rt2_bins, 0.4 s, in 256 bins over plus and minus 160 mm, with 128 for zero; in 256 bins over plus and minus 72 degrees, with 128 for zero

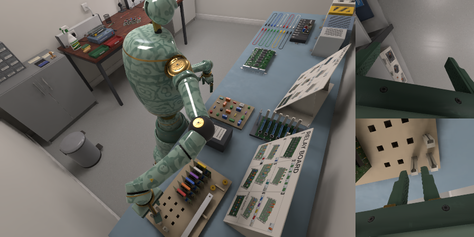R -282 -614 925, 1 0 -100, -91 -42 0, 22. L 398 105 706, 0 0 -100, 0 100 0, 110. Base. Camera -166 -869 1697, 16 62 -77, 89 -42 -15

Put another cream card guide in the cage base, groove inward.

0 128 128 112 128 128 128 204 128 128 128 128 128 128 0 128 128 128
